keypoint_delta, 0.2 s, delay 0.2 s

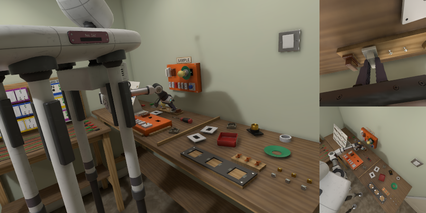R 55 424 1460, 47 82 33, -58 0 82, 13. Base. Camera 465, -3 26 96, 99 13 0

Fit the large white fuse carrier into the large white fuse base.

R491462496491500511506500490 B500500500
